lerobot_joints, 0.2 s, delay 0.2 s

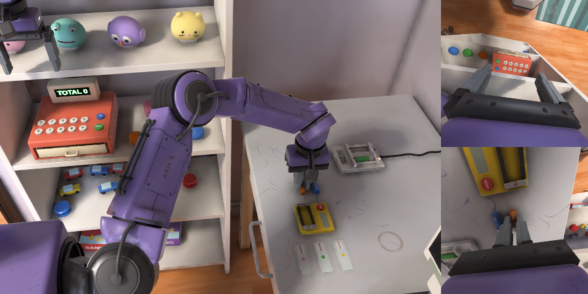R joints 125 18 -54 83 61 -67 -56, 400 -634 779, 0 0 -100, 0 100 0, 13. L joints 123 -14 76 24 -1 -143 96, 556 -31 1078, 0 0 -100, 0 100 0, 94. Torso joints 597. Camera -250 -364 1586, 70 -7 -71, -11 -99 -1
{"right_j1.pos": 124.8, "right_j2.pos": 17.8, "right_j3.pos": -54.4, "right_j4.pos": 82.5, "right_j5.pos": 60.7, "right_j6.pos": -66.8, "right_j7.pos": -55.8, "right_grip.pos": 14, "left_j1.pos": 122.9, "left_j2.pos": -13.7, "left_j3.pos": 76.2, "left_j4.pos": 24.4, "left_j5.pos": -0.9, "left_j6.pos": -142.6, "left_j7.pos": 96.1, "left_grip.pos": 100, "t1.pos": 597.2}

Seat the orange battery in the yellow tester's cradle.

{"right_j1.pos": 126.1, "right_j2.pos": 17.2, "right_j3.pos": -55.2, "right_j4.pos": 82.9, "right_j5.pos": 60.3, "right_j6.pos": -67.8, "right_j7.pos": -55.3, "right_grip.pos": 0, "left_j1.pos": 122.9, "left_j2.pos": -13.5, "left_j3.pos": 76.2, "left_j4.pos": 24.8, "left_j5.pos": -1.0, "left_j6.pos": -142.4, "left_j7.pos": 96.1, "left_grip.pos": 100, "t1.pos": 597.2}
